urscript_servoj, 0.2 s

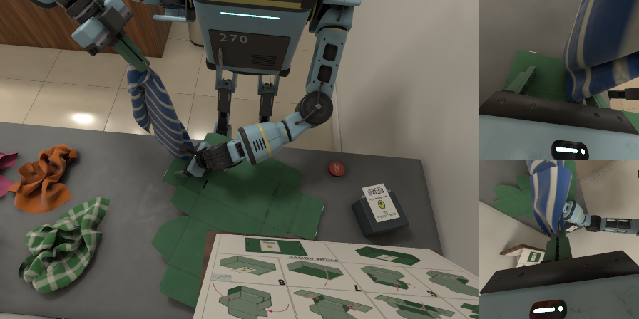R joints 145 60 -92 103 -49 81 -23, 432 -215 450, 16 57 -80, -96 28 1, 3. L joints 85 -1 -89 62 103 -51 -57, 456 -182 19, -19 -66 -73, -96 28 0, 87. Torso joints 467. Base. Camera 858 28 896, -44 -2 -90, -10 99 3
servoj([2.5226, 1.0396, -1.6006, 1.7910, -0.8504, 1.4108, -0.4062]) # right
rq_move(247) # right
servoj([1.4752, -0.0232, -1.5489, 1.0809, 1.8002, -0.8931, -0.9892]) # left
rq_move(54) # left
set_torso([0.467])
set_base([0.000, 0.000, 0.0000])

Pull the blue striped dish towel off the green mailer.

servoj([2.5528, 1.0042, -1.5600, 1.6884, -0.8139, 1.4834, -0.4151]) # right
rq_move(255) # right
servoj([1.4586, -0.0359, -1.5677, 1.0448, 1.7878, -0.8881, -1.0065]) # left
set_torso([0.466])
set_base([0.000, 0.000, -0.0005])
